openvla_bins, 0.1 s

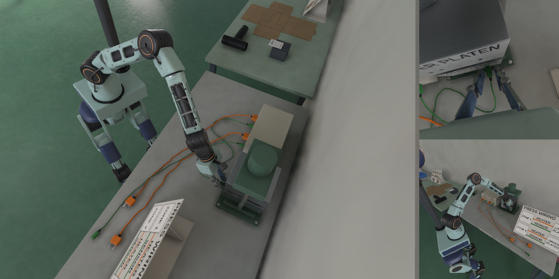R 51 183 1059, 33 66 67, -43 74 -52, 29. Base. Camera 1071, 6 -54 -84

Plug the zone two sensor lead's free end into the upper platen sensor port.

126 124 124 128 128 128 53 128 128 128
